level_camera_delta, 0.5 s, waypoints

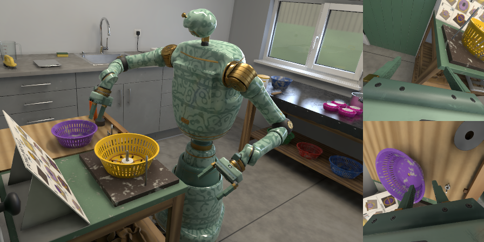R -380 570 1273, -25 91 -32, 54 41 74, 44. L 170 643 879, -76 48 -44, -56 -13 82, 110. Base. Camera 677, 4 40 92, 100 -9 0

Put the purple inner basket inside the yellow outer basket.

R486537487499501499500 L500500500 B500500500
